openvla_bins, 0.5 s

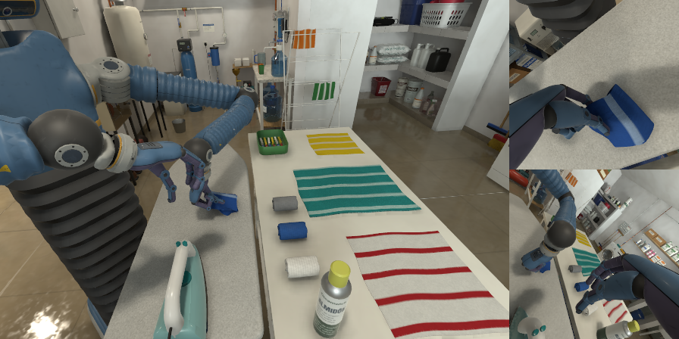R -165 43 545, 21 71 67, 69 -60 42, 37, tips 15 16 144, 23 67 142, 6 68 142, -10 68 138. L -128 121 876, 57 55 62, 76 -63 -14, 0, tips 17 -29 144, 22 -51 141, 7 -38 65, -9 -36 58. Camera 1514, -3 -83 -55

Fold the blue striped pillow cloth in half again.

128 128 128 128 128 128 80 128 128 128 128 128 128 128 128 128 128 128 128 151 96 114 101 89 179 0 128 128 128 128 128 128 128 128 128 128 128 128
